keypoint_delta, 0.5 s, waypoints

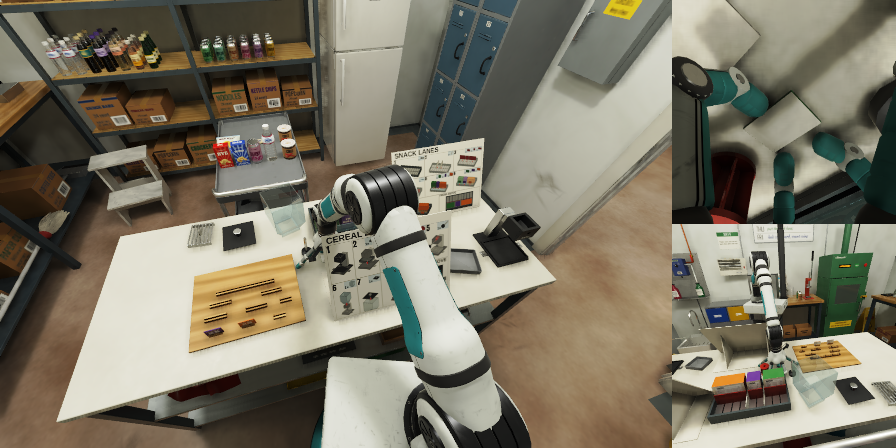R -32 852 565, 0 100 0, -12 0 99, 48, tips 0 -32 133, 112 -37 129, 18 26 133, -19 26 133, -113 -37 129. Base. Camera 854, 0 76 65, 100 0 0

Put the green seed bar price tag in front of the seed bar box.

R500502500499500508501499491t500505500i500500500m497496500r503496500l500500500 B500500500
